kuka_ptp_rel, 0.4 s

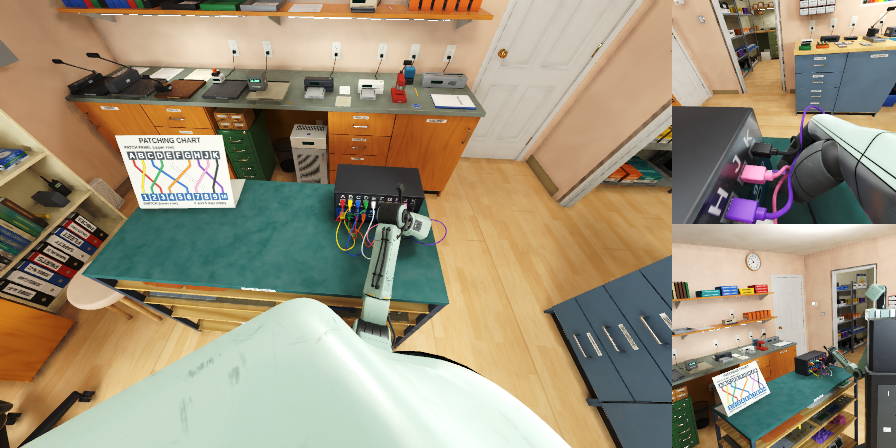R joints -45 19 102 -28 -88 97, 590 381 923, 31 52 -79, 70 -69 -18, 0, tips 18 43 149, 22 71 151, 9 54 78, -13 51 69. Torso joints 633. Base. Head 59 52. Camera 68 64 1606, 32 53 -79, 86 -51 0

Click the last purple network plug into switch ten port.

PTP_REL {A1 -0.03, A2 0.32, A3 -0.48, A4 0.06, A5 0.29, A6 0.02}
GRIP(0.6)
SET_thumb({thumb_x -0.3, thumb_y 2.2, thumb_z -1.1})
SET_index({index_x 0.4, index_y -2.3, index_z -1.1})
SET_ring({ring_x 0.0, ring_y 1.0, ring_z -1.2})
